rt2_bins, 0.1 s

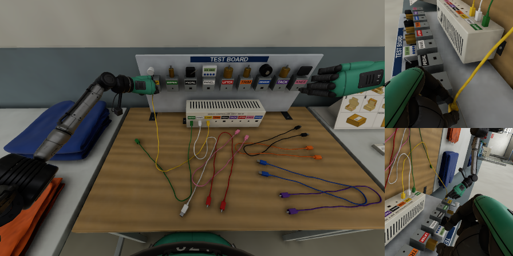R 486 -354 346, 82 27 -50, -35 93 -7, 12, tips 15 28 124, 16 66 126, 6 44 74, -10 40 66, -22 39 60. L 691 189 205, 80 -1 -60, 0 100 -2, 2, tips 15 -35 124, 16 -59 125, 7 -45 63, -10 -43 56, -22 -42 51. Base. Head 0 43. Camera 110 0 566, 69 0 -73, 0 -100 0

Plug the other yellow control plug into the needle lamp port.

0 128 128 128 128 128 128 225 128 128 128 128 128 128 128 128 128 128 128 128 128 128 128 130 128 128 129 128 127 255 128 128 128 128 128 128 128 128 128 128 128 128 128 128 128 128 128 128 128 128
